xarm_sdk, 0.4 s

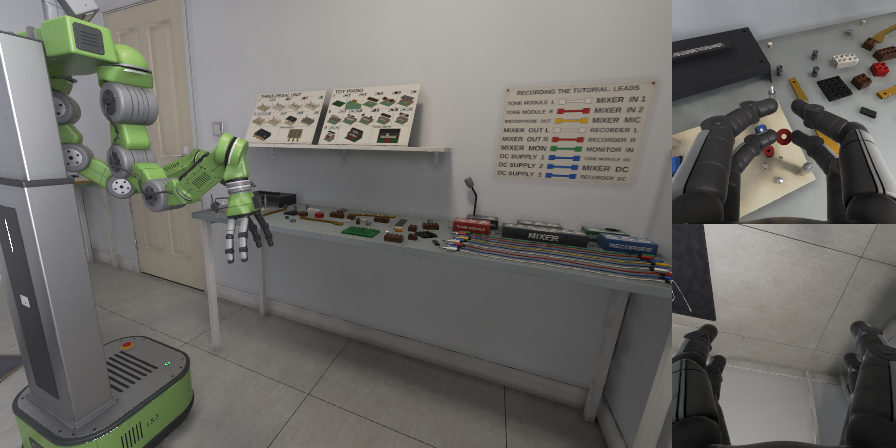R 63 -649 841, -1 -20 -98, 98 21 -5, 126, tips 18 -74 147, 18 74 147, -18 74 147, -18 -74 147. L 624 -172 904, 76 -36 -55, -43 -90 0, 12, tips 18 14 147, 18 -14 147, -18 -14 146, -18 15 146. Base. Camera -546 -1170 1107, 88 41 -24, 42 -91 2
right.set_servo_cartesian([63.4, -649.3, 840.7, -177.1, 11.4, 102.7])
right.set_gripper_position(850)
right.move_thumb(18.4, -73.8, 146.7)
right.move_index(18.4, 73.7, 146.7)
right.move_middle(-18.4, 73.7, 146.7)
right.move_ring(-18.4, -73.7, 146.7)
left.set_servo_cartesian([624.4, -171.9, 903.6, 179.8, -56.9, -25.1])
left.set_gripper_position(82)
left.move_thumb(18.4, 14.1, 146.8)
left.move_index(18.4, -14.0, 146.8)
left.move_middle(-18.4, -14.3, 146.5)
left.move_ring(-18.4, 15.0, 146.1)
base.move(0.0, 0.0, 0.0)

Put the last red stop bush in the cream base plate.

right.set_servo_cartesian([63.6, -649.3, 840.7, -177.1, 11.4, 102.7])
right.move_index(18.4, 73.6, 146.7)
right.move_middle(-18.4, 73.6, 146.7)
right.move_ring(-18.4, -73.6, 146.7)
left.set_servo_cartesian([640.2, -108.2, 868.7, 179.8, -41.7, -18.8])
left.set_gripper_position(83)
left.move_thumb(18.4, 14.5, 147.0)
left.move_index(18.4, -14.5, 147.1)
left.move_middle(-18.4, -9.2, 144.7)
left.move_ring(-18.4, 9.3, 144.7)
base.move(0.1, -0.1, 0.0)
